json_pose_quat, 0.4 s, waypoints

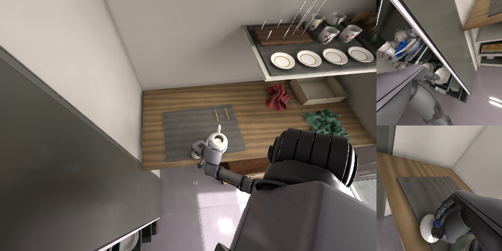R 287 -321 56, 0 0 -100, 92 -40 0, 18, tips 15 30 124, 22 62 126, 5 64 125, -11 40 66, -27 38 59. L 130 280 111, -9 0 -100, -100 0 9, 96, tips 15 12 123, 26 -105 124, 5 -106 125, -16 -106 122, -40 -102 103. Base. Head -60 63. Camera 192 -54 988, 23 -39 -89, -86 -51 0
{"right": {"position": [0.287, -0.321, 0.056], "rotation": [0.001, -0.837, -0.548, -0.001], "gripper": 0.018, "thumb": [0.015, 0.030, 0.124], "index": [0.022, 0.062, 0.126], "middle": [0.005, 0.064, 0.125], "ring": [-0.011, 0.040, 0.066], "little": [-0.027, 0.038, 0.059]}, "left": {"position": [0.130, 0.280, 0.111], "rotation": [0.031, 0.706, -0.707, -0.031], "gripper": 0.096, "thumb": [0.015, 0.012, 0.123], "index": [0.026, -0.105, 0.124], "middle": [0.005, -0.106, 0.125], "ring": [-0.016, -0.106, 0.122], "little": [-0.040, -0.102, 0.103]}, "base": [0.000, 0.000, 0.000], "head": [-1.040, 1.103]}

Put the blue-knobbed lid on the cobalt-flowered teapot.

{"right": {"position": [0.288, -0.321, 0.056], "gripper": 0.000, "thumb": [0.016, 0.038, 0.122], "index": [0.022, 0.056, 0.124], "middle": [0.005, 0.059, 0.123], "ring": [-0.011, 0.040, 0.063], "little": [-0.027, 0.038, 0.056]}, "left": {"rotation": [0.033, 0.706, -0.707, -0.032]}, "head": [-1.037, 1.103]}
